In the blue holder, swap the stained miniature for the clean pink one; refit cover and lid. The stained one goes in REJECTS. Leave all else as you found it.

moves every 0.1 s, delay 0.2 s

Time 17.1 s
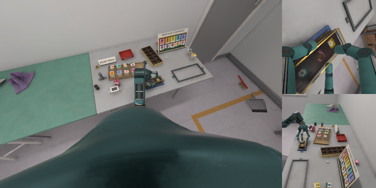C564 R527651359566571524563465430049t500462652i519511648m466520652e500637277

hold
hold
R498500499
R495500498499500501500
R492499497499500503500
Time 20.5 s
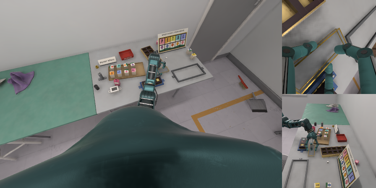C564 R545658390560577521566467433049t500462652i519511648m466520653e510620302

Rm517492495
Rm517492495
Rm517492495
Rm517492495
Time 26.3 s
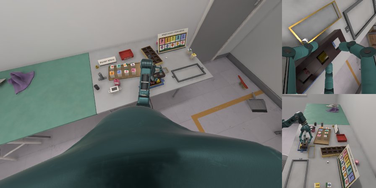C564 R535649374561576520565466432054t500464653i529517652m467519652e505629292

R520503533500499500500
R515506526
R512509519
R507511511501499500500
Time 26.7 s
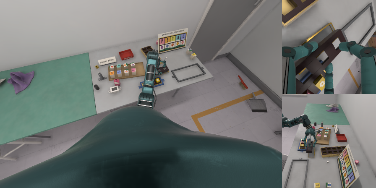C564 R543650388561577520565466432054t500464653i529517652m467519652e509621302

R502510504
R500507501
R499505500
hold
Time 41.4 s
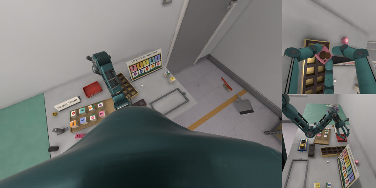C564 R444629364510578562592469525029t500474652i514508649m477513652e476625291

R480506490501488500500m507494497
R477507489501484500500m507494497
R475508488501481500500m507494497
R474508488500480500500m507494497
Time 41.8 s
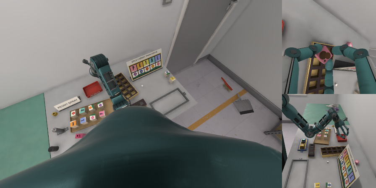C564 R436631361500577564587468538029t500474652i514508649m477513652e474626289

R474508488500480500500m507494497
R474508488501480500500m507494497
R474509487501480500500m507494497
R474509488500481500500m507494497
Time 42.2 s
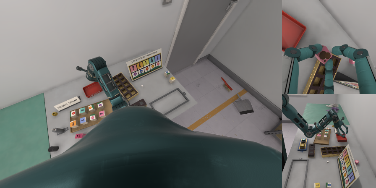C564 R426634356485577562575468558029t500474652i514508649m477513652e474627288

R474508488500481500500m507494497
R476508490501482500500m507494497
R479509491501484500500m507494497
R482509492500486500500m507494497
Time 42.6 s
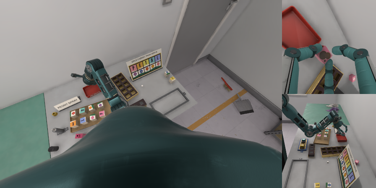C564 R415638351469576557556467576029t500474652i514508649m477513652e472627287

R485510493500489501500m507494497
R488510494500493501500m507494497
R491509496500496500500m507494497
R495505497m507494497
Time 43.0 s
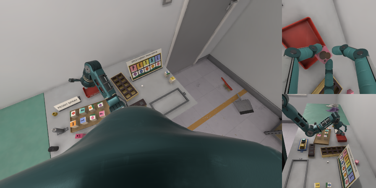C564 R407642348459576550542467584029t500474652i514508649m477513652e471626287

R498503499m507494497
Rm507494497
Rm507494497
Rm507494497
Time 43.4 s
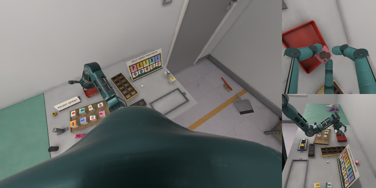C564 R405644347458576549540466585029t500474652i514508649m477513652e470626286

R498502497m507494497
R495506493m507494497
R493512490499500500500m507494497
R493518490499499500500m507494497
R494520493m507494497
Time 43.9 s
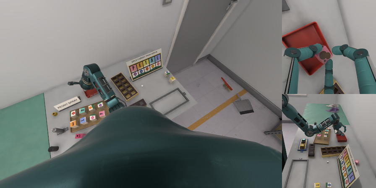C564 R403646344458576549540467586029t500474652i514508649m477513652e470628284

R497519497m507494497
R500516499m507494497
R501512500m507494497
R500508500m507494497
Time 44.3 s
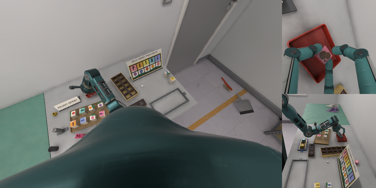C564 R402654342457576548539467586029t500474652i514508649m477513652e471630281

R500505500m507494497
R500503500m507494497
Rm507494497
Rm507494497
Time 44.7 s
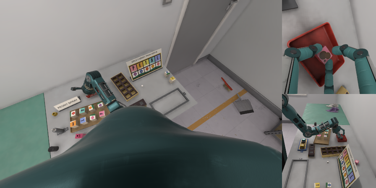C564 R402657342457576548539467586029t500474652i514508649m477513652e471630281

Rm507494497
Rm506494497
Rt500503499m503497499
R499500501t500499500m500500501
Ri501501500m499500500
Rt500498500i502501500m499501500
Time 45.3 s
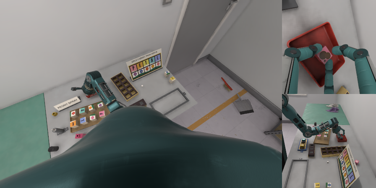C564 R402657343457576548539467586030t500474652i514508649m477513653e471630281

Rt500498500i503502500m498501499
Rt500497500i504502501m497502500
Rt500492500i511506502m493504500
Rt500494500i512507503m495503500
R501494500i511506502
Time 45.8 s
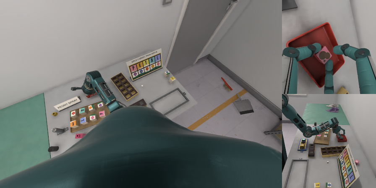C564 R402657343457576548539467586036t500470653i517510649m474515652e471630281

R501485499
R502479500504497500500i503502501
R502479501509492500500i502501501
R503482502512489500500
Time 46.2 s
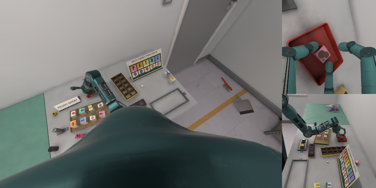C564 R402653343457576549539467586052t500465653i529517652m470517652e471629282

R504485503514488500500
R505489504515487500500
R505492504516486499500
R505493505515486498500
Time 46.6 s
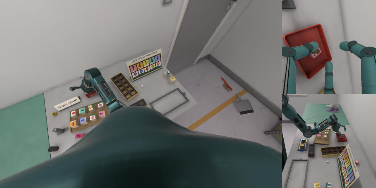C564 R403646344449567554525452584053t500465653i530518653m470517652e473630281

R505493505515487498500
R505493506515487498500
R506494506515486497500
R506494506515486496500
